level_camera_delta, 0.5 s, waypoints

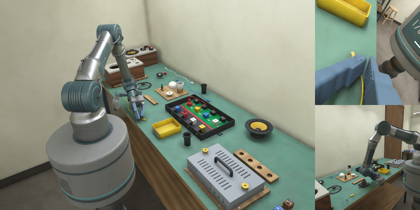R -181 764 1144, 25 52 -81, -90 -19 -40, 5. Base. Camera 784, -5 51 86, 100 10 0

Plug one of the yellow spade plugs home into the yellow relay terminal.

R502460495500500500539 B500500500
